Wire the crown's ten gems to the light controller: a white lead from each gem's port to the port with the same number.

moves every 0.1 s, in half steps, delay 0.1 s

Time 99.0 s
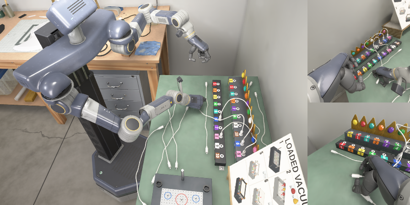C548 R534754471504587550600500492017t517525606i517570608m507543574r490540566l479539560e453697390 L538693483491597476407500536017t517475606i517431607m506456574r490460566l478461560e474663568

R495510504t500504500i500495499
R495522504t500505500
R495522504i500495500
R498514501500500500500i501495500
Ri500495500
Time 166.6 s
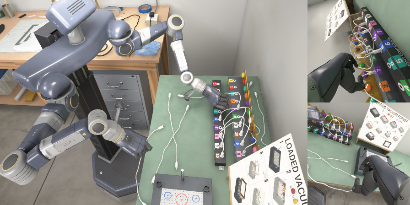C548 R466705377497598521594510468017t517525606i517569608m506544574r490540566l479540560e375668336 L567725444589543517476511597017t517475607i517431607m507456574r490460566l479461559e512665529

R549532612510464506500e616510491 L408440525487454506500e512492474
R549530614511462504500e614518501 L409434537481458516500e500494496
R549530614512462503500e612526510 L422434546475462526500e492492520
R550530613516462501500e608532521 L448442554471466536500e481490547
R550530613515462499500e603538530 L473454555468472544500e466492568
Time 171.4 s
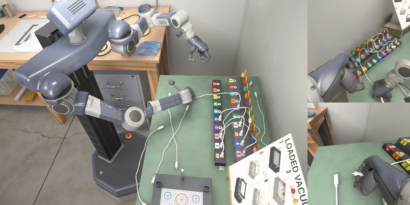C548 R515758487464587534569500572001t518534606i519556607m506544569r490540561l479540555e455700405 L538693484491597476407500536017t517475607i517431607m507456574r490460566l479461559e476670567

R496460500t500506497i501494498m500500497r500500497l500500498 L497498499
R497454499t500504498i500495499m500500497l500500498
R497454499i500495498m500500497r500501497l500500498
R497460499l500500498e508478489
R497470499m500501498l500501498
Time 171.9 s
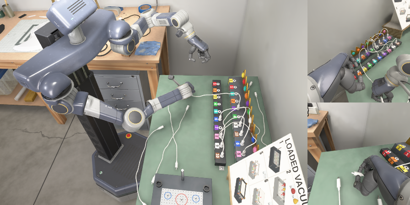C548 R514747487464587534569500572001t518534607i519557608m506544564r490541557l479541552e456696401 L538693484491597476407500536017t517475607i517431607m507456574r490460566l479461559e476670567

R497482499
Rm500501499r499501499
hold
hold
R508484476492498484500r500502499
R521470452481494465500
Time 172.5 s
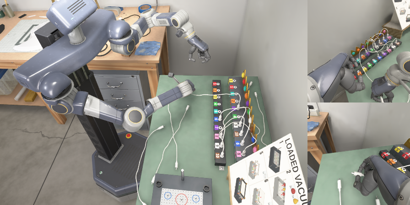C548 R515745487465587534569500573002t518534607i519557608m506545563r490542556l478542551e457694398 L538693484491597476407500536017t517475607i517431607m507456574r490460566l479461559e476670567

R530460432473492453500t499505497i501494496
R531460425468490447500i501494497e499454438
R532458420466488443500i501494497e496450436
R533458422466488443500t500506496i502493496e492452442
R533460422468490442500t500505497i501494497
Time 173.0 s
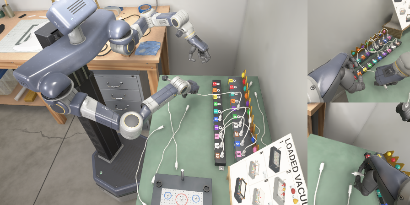C548 R525735466509599506559490580002t518534607i519556608m506545563r490543556l478542551e456682381 L538693483491597476407500536017t517475607i517431607m507456574r490460566l479461559e476670567

R534464419468490442500t500506497i501493496
R538476413466490443500t499504498i500495498
R542488407466490443500
R546502402466490443500i501494497
R551514402468488442500
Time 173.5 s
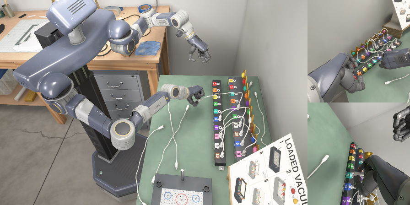C548 R539727442559578480545488588002t518534607i518557608m506545563r490543556l478542551e448681367 L538693484491597476407500536017t517475607i517431607m507456574r490460566l479461559e476670567

R559526407470490448500t500505497
R569534418475492457500t500507496i501493496
R569538445484496472500t500505497i501494497
R562540472492498488500t500506497i501493496
R547540491t500508496i502492495
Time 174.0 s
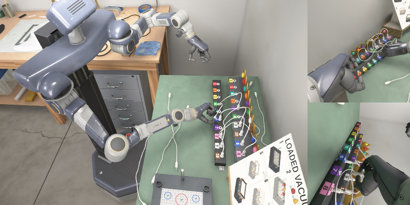C548 R557735421584546472535493593002t518534607i519556608m506545563r490543556l478542551e444694369 L538693483491597476407500536017t517475607i517431607m507456574r490460566l479461559e476670567

R530534497t500509495i502491495
R510526497t501510494i502490494
R501512497t500506497i501493497
R497504499i501495498
R498502501
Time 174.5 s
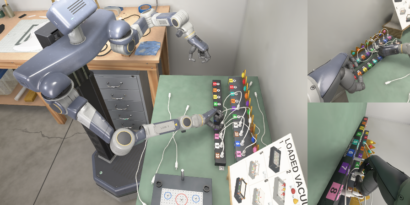C548 R563742420584546472535493594002t518534606i519556607m506545563r490543556l478542551e446697374 L538693483491597476407500536017t517475607i517431607m507456574r490460566l479461559e476670567

hold
Ri500494497
hold
hold
R497498499
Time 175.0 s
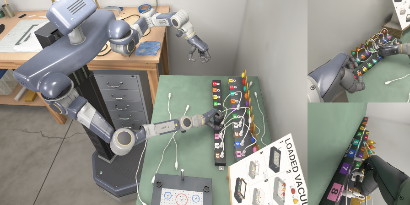C548 R563743420584546472535493594002t517534607i519556608m506545563r490543556l478542551e446697375 L538693484491597476407500536017t517475607i517431607m507456574r490460566l479461559e476670567

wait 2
R497500499
R498504501
R498506501
R497506499
R497508499t501507497i502493497
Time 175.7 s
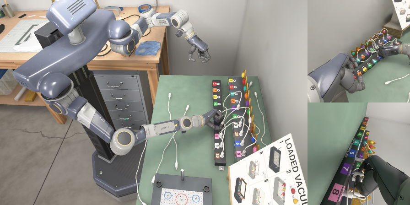C548 R563744420584546472535493594002t517534607i519556608m506545563r490543556l478542551e446698375 L538693483491597476407500536017t517475607i517431607m507456574r490460566l479461559e476670567

R498506501t501508496i502492496
R498504501t501509495i502491495
R499506498t501511494i501490494
Rt501512494i501489494
R497504499
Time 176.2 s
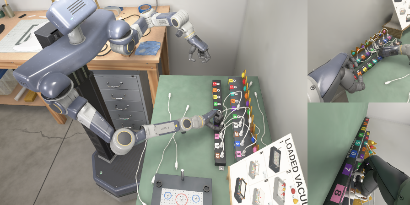C548 R563745421585545472534493594001t516534606i519556607m506545563r490543556l478542551e446698376 L538693484491597476407500536017t517475607i517431607m507456574r490460566l479461559e476670567

hold
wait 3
R497504499
hold
R499504498
R501504497
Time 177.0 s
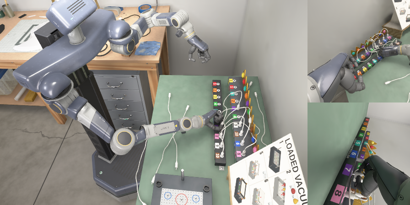C548 R563745421585546472534493594001t516534606i519556607m506545563r490543556l478542551e446698376 L538693484491597476407500536017t517475607i517431607m507456574r490460566l479461559e476670567

R498504496
R498504496500502500500
hold
R496504497
hold
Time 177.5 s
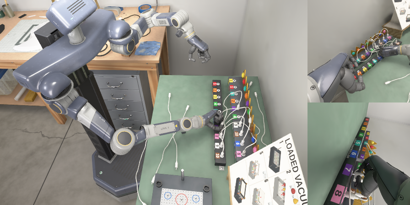C548 R563745421585545472535493594001t516534606i519556608m506545563r490543556l478542551e446699376 L538693484491597476407500536017t517475607i517431607m507456574r490460566l479461559e476670567

hold
R491502495t504517490i504484490
R486502494t504519489i504483489
R486506494t504519488i504482488
R488512494t504519488
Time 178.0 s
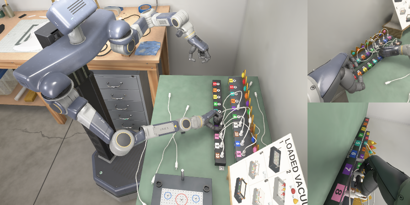C548 R562745420585545472535493594000t516535607i519556607m506545563r490543556l478542551e445700375 L538693484491597476407500536017t517475607i517431607m507456574r490460566l479461559e476670567

R490518494
R492524493t504519488
R492528493
R493532490
hold
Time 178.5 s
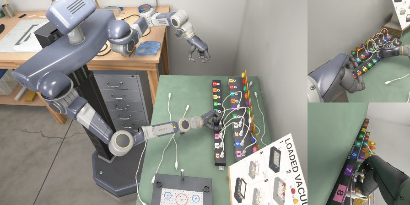C548 R562746420585545472534492594000t515535606i519556608m506545563r490543556l478542551e444702375 L538693484491597476407500536017t517475607i517431607m507456574r490460566l479461559e476670567

hold
R493508495
R494500496
R494500496
hold
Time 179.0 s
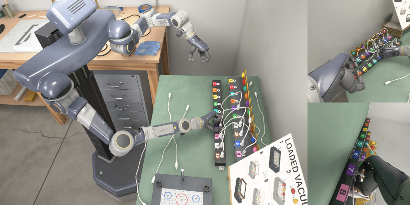C548 R562747420585546472535493593000t517535607i519556608m506545563r490543556l478542551e444701375 L538693484491597476407500536017t517475607i517431607m507456574r490460566l479461559e476670567

hold
R492500497t503517490i504484490m500500501r500500501l500500501
R495498498t501507496i501495495m500499505r500500503l501498502
R495496498t500495499i499508499m500499509r500498507l501498504
Rt499490500i498513500m500499506r500497508l501498507
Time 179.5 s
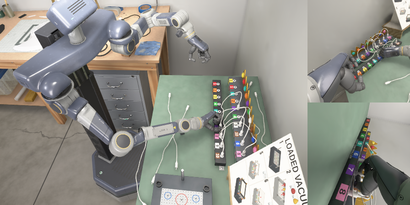C548 R561746420584546472535493593001t518535606i518558607m506544568r490542559l479540553e444701375 L538693483491597476407500536017t517475607i517431607m507456574r490460566l479461559e476670567

R493494499t499489500i498513500r500498506
R491492500i499507501m500500502r500499503
R484488503t500498500m500500504r500500502l500500502
R473486509i500499500
R461478512
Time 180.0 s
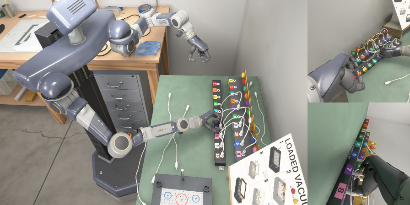C548 R558744421584546472535493593017t517525606i517570608m506543574r490540566l479539559e441702372 L538693484491597476407500536017t517475607i517431607m507456574r490460566l479461559e476670567

R452468515
R450464515
R451460517504500503500
R450454520518502523500
R446450522532504544500e535372452
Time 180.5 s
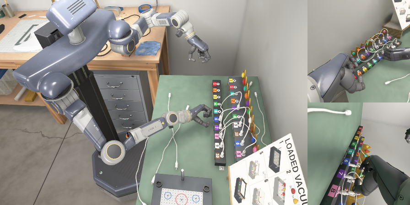C548 R545734425581552474536490593016t517525606i517569607m506543574r490540566l479539560e437699364 L538693484491597476407500536017t517475607i517431607m507456574r490460566l479461559e476670567

R440450527540510554500e535360463
R438454532540518556500e525392483
R450472535538524555500
R467490534536528551500
R483506530532538544500
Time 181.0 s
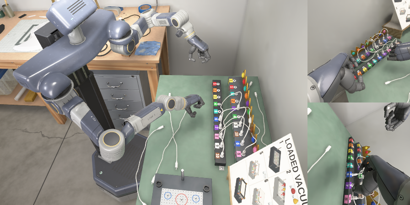C548 R531727434542590490559482579016t517525606i517569607m506543574r490540566l479539560e443676360 L538693484491597476407500536017t517475607i517431607m507456574r490460566l479461559e476670567

R491518527532546538500e521518530
R494522525534554533500e519524531
R495522522533560526500e514532529
R491522522533562522500e509540529
R489522523535564517500e501548526
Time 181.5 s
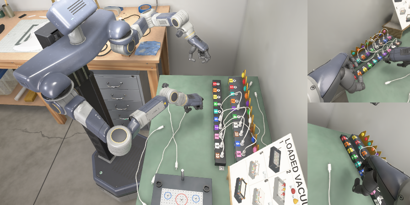C548 R528734442512599507593486534016t517525606i517569607m506543574r490540566l479539560e447684368 L538693484491597476407500536017t517475607i517431607m507456574r490460566l479461559e476670567

R489524523537562511500e496554524
R489524523537560507500e492558526
R489524523537556507500e488560526
R485530529538550506500e483562528
R482544537538544504500e482564536
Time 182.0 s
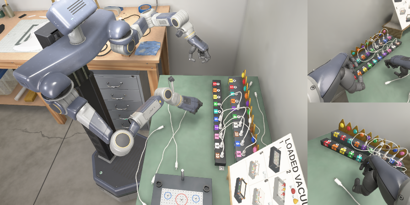C548 R525741450515593535597493477016t517525606i517569607m506543574r490540566l479539560e444700374 L538693484491597476407500536017t517475607i517431607m507456574r490460566l479461559e476670567

R481556547533536504500e481562543
R480560550519520502500e488548544
R483552544e497528535
R490530525502502499500
R494510510
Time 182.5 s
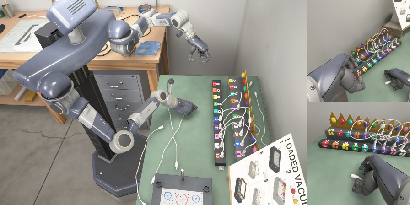C548 R522754462520587546592500460016t517525606i517569607m506543574r490540566l479539560e442711384 L538693484491597476407500536017t517475607i517431607m507456574r490460566l479461559e476670567

R496500502500500500500
R497498499
hold
hold
R498512501t501505500i501495500
R499524503
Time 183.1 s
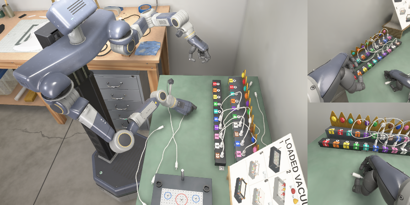C548 R522754462520587546592500460016t517525606i517569607m506543574r490540566l479539560e441711384 L538693484491597476407500536017t517475607i517431607m507456574r490460566l479461559e476670567

R497524504i500495500
R497514499t500502500i500495500
R497506499i501495500
Rt500502500i501495500
Rt499503500i500495500
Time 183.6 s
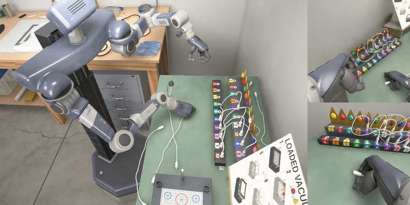C548 R522759462520587546592500460007t518530606i518561608m506543574r490540566l479539560e441713385 L538693484491597476407500536017t517475607i517431607m507456574r490460566l479461559e476670567

Rt499504500i500495500
Rt499504500i500495500
Rt499501500i500500501
Rt500503498i501496498m500500499r500500499l500500499
R497502499t500508496i501492495m500500497r500500497l500500497
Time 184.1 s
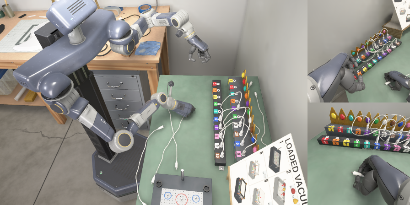C548 R522759462520587546592500460002t518533607i519557608m506543574r490540566l479539560e441713385 L538693484491597476407500536017t517475607i517431607m507456574r490460566l479461559e476670567

R497494499t501511494i502490493l501500497
R497484499i502490494m500500497r500500497
R497470499t501510496i502491496m500500497r500500497l501501497
R497460499t500506498i501494498m500500497e513482494
R497454499t500504498i501495498m500500497r500500497e514478493
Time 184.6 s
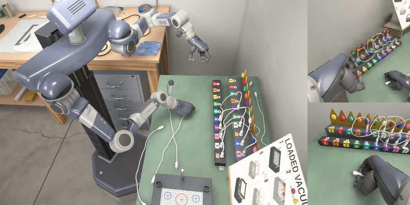C548 R522755462520587546592500460000t518534606i519556608m506544570r490540562l479540555e442711384 L538693484491597476407500536017t517475607i517431607m507456574r490460566l479461559e476670567

R498454501m500500497r500500497l500500498e513482496
R498462501m500500497l500500498e510486497
R497472499m500500497r500501497l500500498e508488498
R497482499
Rm500501498l500501499
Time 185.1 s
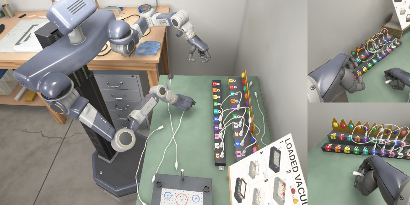C548 R522745462520587546592500460001t518534606i519556608m507544565r490541558l479540552e444707383 L538693484491597476407500536017t517475607i517431607m507456574r490460566l479461559e476670567

hold
Rm500501498r499501499l500501499
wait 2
R505488502486490494500r500502499l500501500
R514476502471480485500
R520470504460472482500
